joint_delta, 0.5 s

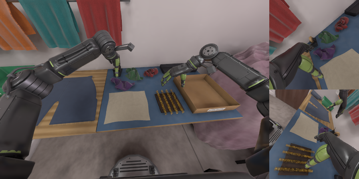R joints 79 58 -67 88 112 -80 -51, 489 -257 971, -1 0 -100, 18 98 0, 96, tips 15 -12 123, 21 106 124, 4 106 125, -13 107 122, -28 104 102. L joints 89 25 -73 88 56 -89 59, 587 76 1024, 0 0 -100, -100 0 0, 96, tips 15 12 123, 21 -106 124, 4 -106 125, -13 -107 122, -28 -104 102. Torso joints 375. Base. Head -3 46. Camera 104 -5 1345, 69 -3 -72, -5 -100 0

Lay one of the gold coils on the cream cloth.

R488495499497498505486471t500520501i500480501m500480500r500480500l501484507 L491532505537505501494471t500480501i500520501m500520500r500521500l501516507 B500500500
